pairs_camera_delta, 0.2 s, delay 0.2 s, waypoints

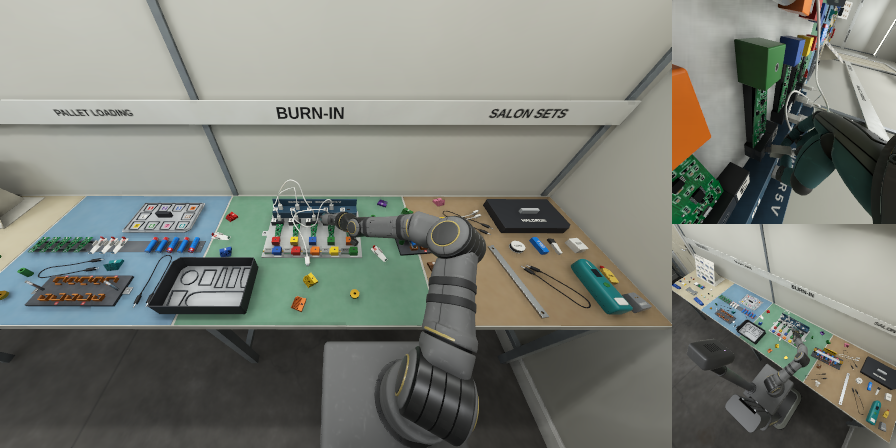R -22 -32 905, 4 -26 96, -100 -6 3, 0, tips 8 32 88, 16 49 92, 6 38 53. Base. Head 0 48. Camera 699, 0 -67 -74

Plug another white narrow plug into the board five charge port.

position x=+2 y=-4 z=-4 rotation rx=-0.1 ry=+0.1 rz=-0.1 grip=+1 thumb thumb_x=+11 thumb_y=+10 thumb_z=-4 index index_x=+3 index_y=-16 index_z=-11 middle middle_x=+0 middle_y=+0 middle_z=-1 | base forward=+0 left=+0 turn_left=+0.0
